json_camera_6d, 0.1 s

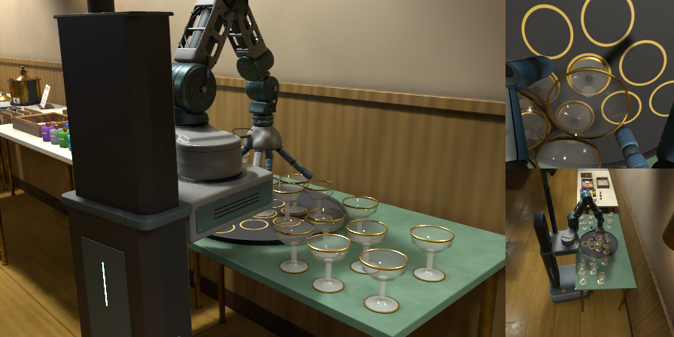R 31 33 1518, 2 97 26, 26 -25 93, 104, tips 0 -64 157, 130 0 132, 0 59 158, -130 0 132. Base. Camera 1227, -2 -97 -26
{"arm": {"position": [0.031, 0.033, 1.518], "rotation": [-0.966, -0.052, 0.255, 0.259, -0.253, 0.932], "gripper": 0.104, "thumb": [0.000, -0.064, 0.157], "index": [0.130, 0.000, 0.132], "middle": [0.000, 0.059, 0.158], "ring": [-0.130, 0.000, 0.132]}, "base": [0.000, 0.000, 0.000]}

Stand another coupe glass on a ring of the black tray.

{"arm": {"position": [0.031, 0.033, 1.518], "rotation": [-0.966, -0.052, 0.255, 0.259, -0.253, 0.932], "gripper": 0.105, "thumb": [0.000, -0.063, 0.157], "index": [0.130, 0.000, 0.132], "middle": [0.000, 0.062, 0.157], "ring": [-0.130, 0.000, 0.132]}, "base": [0.000, 0.000, 0.000]}
